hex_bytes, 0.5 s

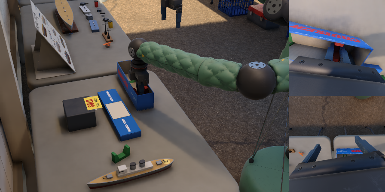R 122 583 1541, 0 100 0, 51 0 -86, 110. L -21 793 1241, 1 100 0, 32 -1 -95, 19. Camera 836, 0 55 84, 100 0 0

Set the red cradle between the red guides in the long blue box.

7FF8027FF8008007FF00080080C9188008007FFDEA
